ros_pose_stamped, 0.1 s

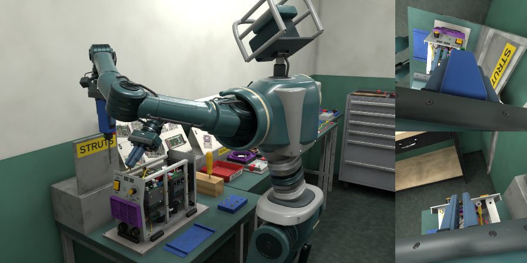R 410 312 1084, -1 76 -64, 100 2 0, 8. L 462 352 1235, 0 0 -100, 100 2 0, 43. Base. Camera -421 1026 1480, 59 -77 -26, -80 -60 -2
right_pose: {position: {x: 0.4104, y: 0.3119, z: 1.0836}, orientation: {x: -0.636, y: -0.646, z: -0.295, w: 0.301}}
right_gripper: {position: 0.0078}
left_pose: {position: {x: 0.4622, y: 0.3519, z: 1.2353}, orientation: {x: -0.700, y: -0.714, z: 0.001, w: 0.001}}
left_gripper: {position: 0.0431}
base: {forward: 0.0000, left: 0.0000, turn_left: 0.000}

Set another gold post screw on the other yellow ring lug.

right_pose: {position: {x: 0.4129, y: 0.3114, z: 1.0836}, orientation: {x: -0.636, y: -0.646, z: -0.295, w: 0.301}}
right_gripper: {position: 0.0000}
left_pose: {position: {x: 0.4618, y: 0.3515, z: 1.2365}, orientation: {x: -0.700, y: -0.714, z: 0.001, w: 0.001}}
left_gripper: {position: 0.0325}
base: {forward: 0.0000, left: -0.0001, turn_left: 0.000}
